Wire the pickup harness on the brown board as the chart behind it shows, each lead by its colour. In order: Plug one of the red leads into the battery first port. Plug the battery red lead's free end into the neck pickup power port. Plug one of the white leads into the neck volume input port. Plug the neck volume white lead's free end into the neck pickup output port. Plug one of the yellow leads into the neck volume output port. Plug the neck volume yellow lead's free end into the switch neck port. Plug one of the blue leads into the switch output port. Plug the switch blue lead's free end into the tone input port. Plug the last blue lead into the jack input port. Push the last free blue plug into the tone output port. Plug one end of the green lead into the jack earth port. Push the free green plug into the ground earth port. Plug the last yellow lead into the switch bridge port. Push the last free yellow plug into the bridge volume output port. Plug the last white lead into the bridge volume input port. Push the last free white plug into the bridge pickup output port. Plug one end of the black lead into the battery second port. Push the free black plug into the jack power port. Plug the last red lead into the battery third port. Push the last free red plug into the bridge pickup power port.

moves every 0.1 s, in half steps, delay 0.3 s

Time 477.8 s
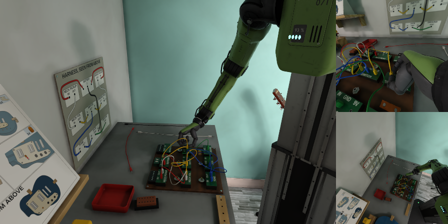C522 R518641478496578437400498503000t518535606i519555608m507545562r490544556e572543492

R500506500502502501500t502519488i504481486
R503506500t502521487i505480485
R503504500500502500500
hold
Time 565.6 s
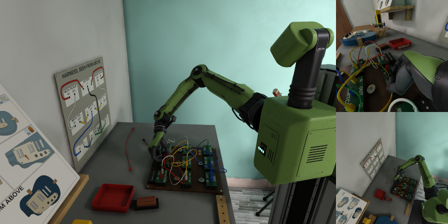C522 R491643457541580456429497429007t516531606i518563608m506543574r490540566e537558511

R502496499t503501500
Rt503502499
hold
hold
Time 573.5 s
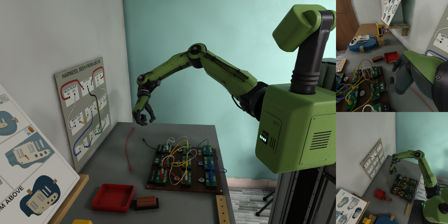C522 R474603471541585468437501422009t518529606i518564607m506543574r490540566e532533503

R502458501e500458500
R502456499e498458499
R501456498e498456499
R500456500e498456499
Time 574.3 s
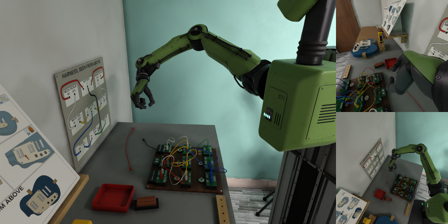C522 R474583471541585468437501422009t518529606i518564607m506543574r490540566e532513503

R500454500e500456500
R500456500e498456499
R500456500e498456499
R501456498e498456499
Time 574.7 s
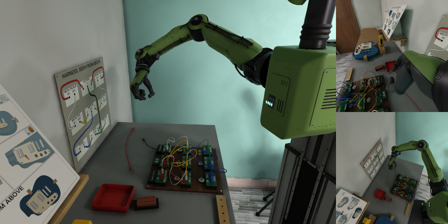C522 R474572471541585468437501422009t518529606i518564607m506543574r490540566e532501503

R501456498e500456500
R502456501e500456500
R502460501e498458499
R500468500e498460499
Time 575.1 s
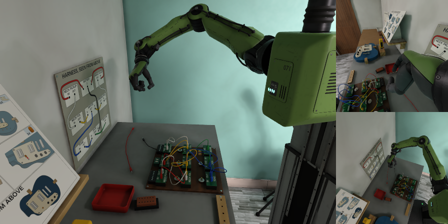C522 R474563471541585468437501422009t518529606i518564607m506543574r490540566e532493503

R501478498e498472499
R501486498e498484499
R500494500
hold
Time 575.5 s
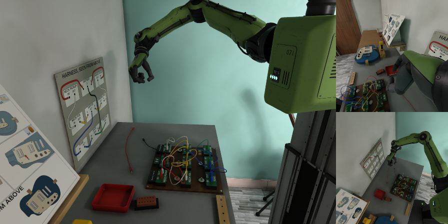C522 R474555471541585468437501422009t518529606i518564607m506543574r490540566e531484503

hold
hold
R495514509499502512500
R492530521495502524500
R492538529493502531500
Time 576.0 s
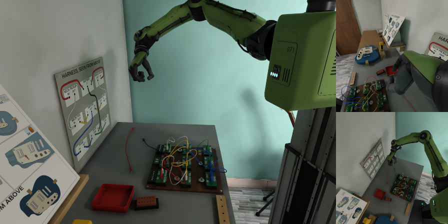C522 R474554471541585468437501422009t518529606i518564607m506543574r490540566e531482503

R488540532494504536500
R487542531496506536500
R485542529497508537500
R486544527502508536500
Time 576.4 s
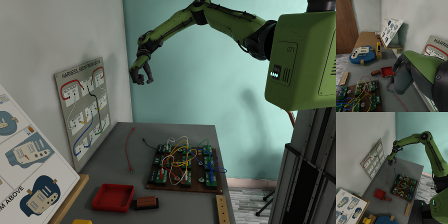C522 R472560474527589464437489423009t518529606i518564607m506543574r490540566e535488508

R485544529504510537500
R487546531504512535500
R487546531507512533500
R487546531509514534500
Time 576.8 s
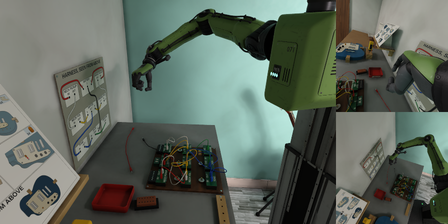C522 R468571482496593463439468427009t518529606i518564607m506543574r490540566e546502517

R487548531511516533500
R488550532514516529500
R488550532515518527500
R488550532517520528500
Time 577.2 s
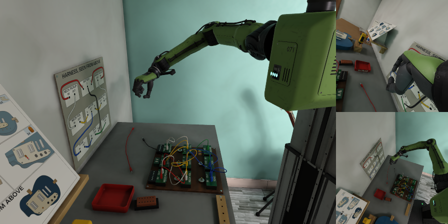C522 R464580489472591468442458431009t518529606i518564607m506543574r490540566e552512520

R489550530520520525500
R491552531523520521500
R491554531523522519500
R492554529527522516500
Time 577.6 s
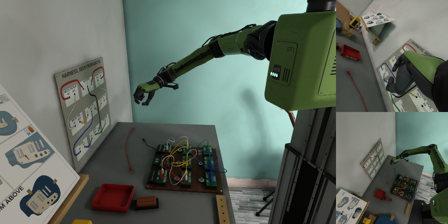C522 R461591496450585483442452434009t518529606i518564607m506543574r490540566e560527521

R493554529528522512500
R493552529529524508500
R496554528530524505500
R499554525529522500500
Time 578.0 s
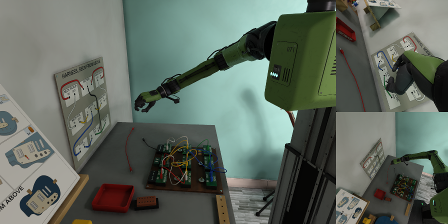C522 R458603504437577507438456435009t518529606i518564607m506543574r490540566e566542518

R500552523530520496500
R500548521529520492500
R501546519528518490500
R502538515522514490500
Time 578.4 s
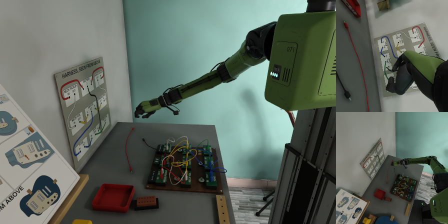C522 R458615512438570534429468438009t518529606i518564607m506543574r490540566e570556512

R503528509517510491500
R501516504510506495500
hold
hold
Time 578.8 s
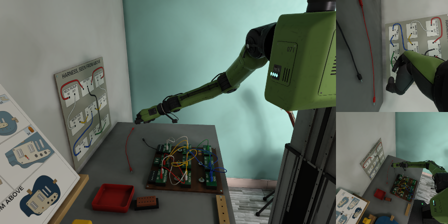C522 R458624517448565556419485443009t518529606i518564607m506543574r490540566e569566505

R502498501500500500500
R502502501t500498500i499502500
R501516504
R498534508t500499500
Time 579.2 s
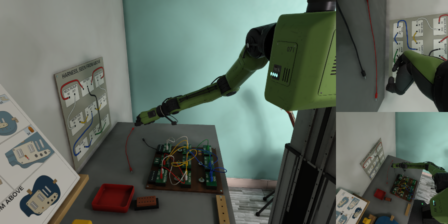C522 R458626517451564560418490444009t518529606i518564607m506543574r490540566e568568503

R498548506
R501554504500502500500
R502554499
R504550495
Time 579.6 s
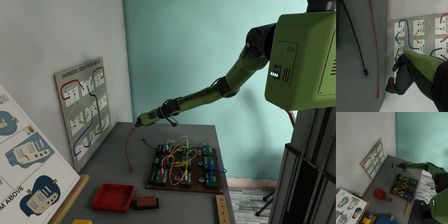C522 R459630519451564560418490444012t518528606i517566608m507543574r490540566e568570501

R504544493
R502540492
R501532496
R501524498502500501500
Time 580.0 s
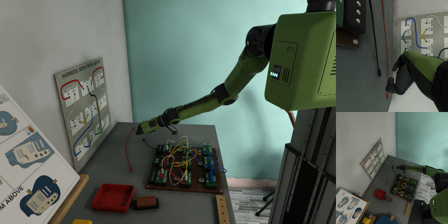C522 R459642519452564560417490445011t518528606i517566608m507543574r490540566e564577493

R501518498
R501512498
hold
hold
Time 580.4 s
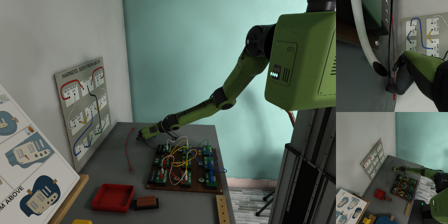C522 R459649518452563560417490445011t518528606i517566608m507543574r490540566e561580488

Rt502499501
hold
hold
Rt503499501
R501500502t502503501i500496500
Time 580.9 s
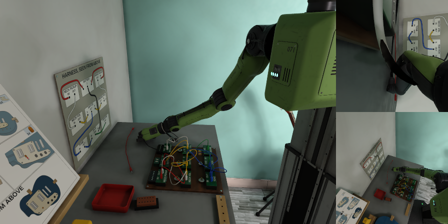C522 R459650517452563561417490445011t516528606i517566608m507543574r490540566e560581487

Rt502504500i501495500
Rt501504500
Rt501503500i501495500
Ri500495500
Rt501502500i500495500
Rt501503500i500495500
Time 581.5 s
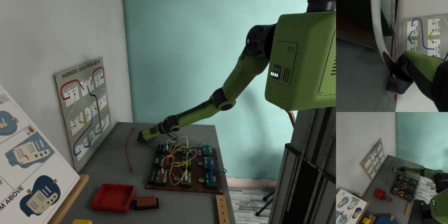C522 R460650518452563561417490445006t517531606i518562608m507543574r490540566e561580487

Rt501503500i501495500
R498500499t501499500i500499500
Rt501501499i500498498m500500499r500500499
Rt501504497i501496496m500500497r500500497
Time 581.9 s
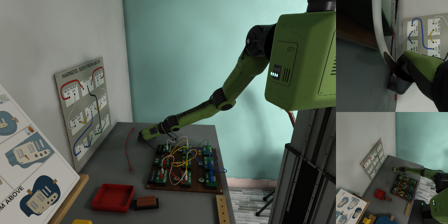C522 R460650518452563561417490445001t517534606i519556608m507543574r490540566e561580487

Rt501503498i501497498
Rt501503499m500500497r500500497
Rm500500497r500500497
Ri500497499m500500497
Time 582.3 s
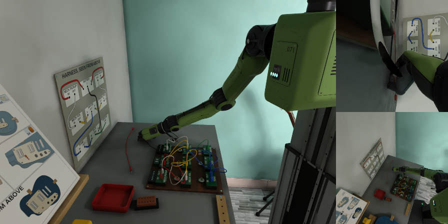C522 R459650518452563561417490445000t517534606i519555607m507543573r490540565e560580487

R500498500m500500497r500501497
R500496500
R500494500
R500494500
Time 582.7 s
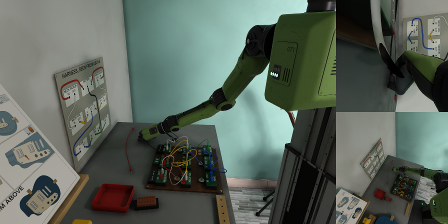C522 R460650518452563561417490445000t517535606i519555607m507543569r490540561e560580487

hold
hold
R501498498
R501494498500500500500
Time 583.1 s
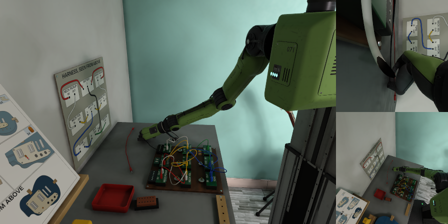C522 R460650518452563561417490445000t517535606i519555608m507543567r490541559e561580488

R500488500
R500482500
R500474500
R502466501498500499500
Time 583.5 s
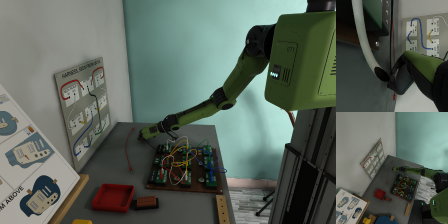C522 R460649518452564560417490445000t517535606i519555608m507543567r490541559e562580488

R500462500
R501466498
R501480498
R500492500
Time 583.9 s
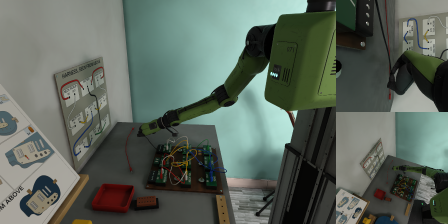C522 R460642518452564560417490445000t517535606i519555608m507543567r490541559e564578492

hold
hold
hold
hold
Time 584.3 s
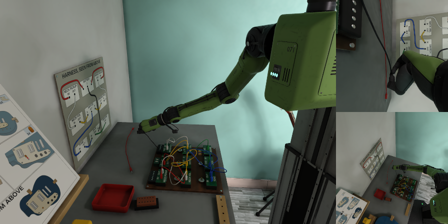C522 R460639518452564560417490445000t517535606i519555608m507543567r490541559e566575495

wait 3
R503470490502496499500
R504440478505494497500t500505498i501495498m500501499
R508428459501496496500t501508496i502492496r500501499
R512428439495500496500t501509495i502491495m500501498r500501498
R513432429490504497500t501511494i501490494m500500497
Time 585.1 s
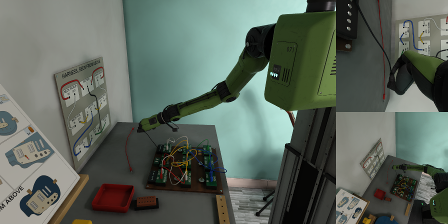C522 R460634516451564560418491443000t517535606i519555608m507544567r490541559e567574497

R514436425486508498500t501513493i501489492r500501498
R516438423484510499500t502515492i500487491m500500498
R520440425481512501500t503517490i499486490
R521442423476514503500t504518489i502483488
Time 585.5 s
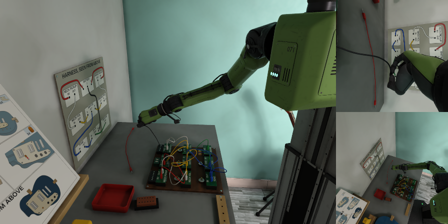C522 R462619503454568557417491444000t517535606i523554608m507545564r490542557e572566505

R520446425474514505500i503484488
R519450428471512506500t504516491i503485490
R518456432469510507500t503514492i502487491m500501499r500500499
R517462436469510507500t503509495i502491494
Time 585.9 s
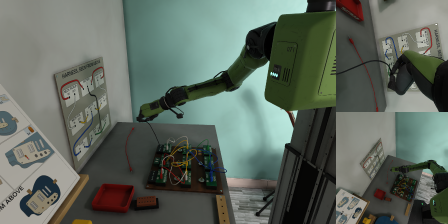C522 R466606486458576550413481455000t516535606i519554608m507545563r490543556e572564507

R516466440469510507500
R515470442467510507500
R516474446467508505500
R514474452469506506500
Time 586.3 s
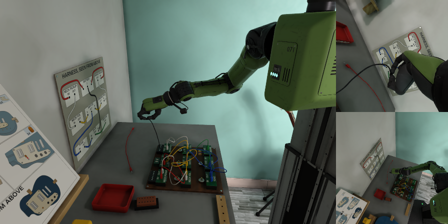C522 R470596469457584532411466470000t517535606i524554608m507546562r490543555e572567504

R513476456472506504500
R511482464476506503500
R508486471480504503500
R505492485489502501500
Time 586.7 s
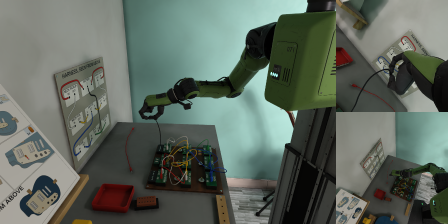C522 R473591458455588516411457483000t517535606i524553608m507546562r490543555e573570502

R502498494t503510495m500500501
hold
hold
hold
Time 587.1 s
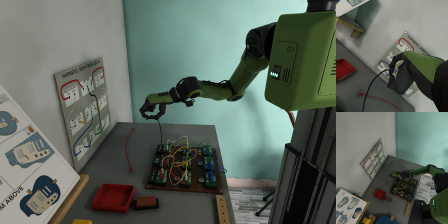C522 R474588453454588507411455491000t517535606i524553607m507546562r490543555e574573499

hold
Rt504509495i497491494
B500500497
B500500488
Ri501493496 B500500472
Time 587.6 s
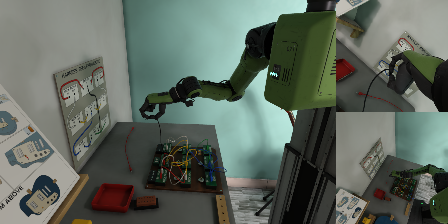C522 R474588453454588507411455491000t517535606i524553607m507546563r490543555e574574498

R501498502 B500500457
R503498503 B500500445
B500500437
R502500500 B500500432
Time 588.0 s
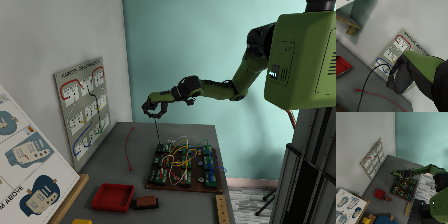C522 R477589460455589510411455496000t520535606i519554608m507546563r490543555e578574499

R500500500 B500500431
B500500436
B500500443
B500500454
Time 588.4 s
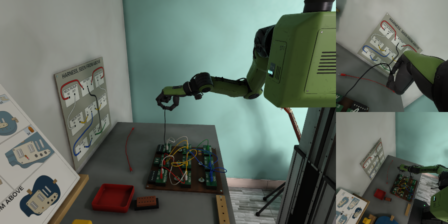C522 R492589484457589518412455513000t520535606i519554608m507546563r490543555e597573504

B500500468
R498500498 B500500484
R495500497
hold
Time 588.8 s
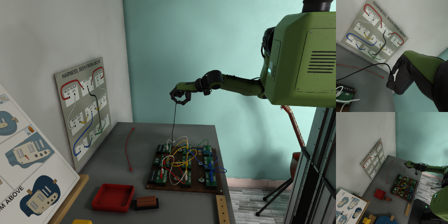C522 R507588501461589525415455528000t520535606i519554608m507546563r490543555e615572504

Rt500510495
hold
hold
hold
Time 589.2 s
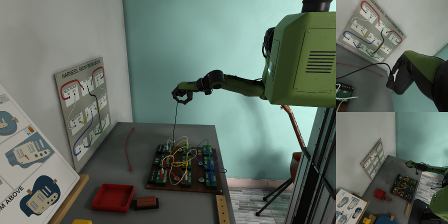C522 R508589503461589526416455529000t520535606i519554608m507546563r490543555e618574502

R522510483500488498500
R545520463497476496500
R558530451491472493500t500510495i502492495
R559540445483472492500t500512494i502490494r500500501
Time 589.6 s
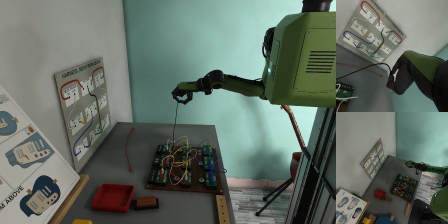C522 R508589502461589525415455528000t519535606i519554608m507546563r490543555e617574502

R556544441475478492500t501514492i503488492
R554544442468486490500t501516490i502486490
R551542448467496493500t502517489i502484488
R548538455465506495500t502519487i504482487
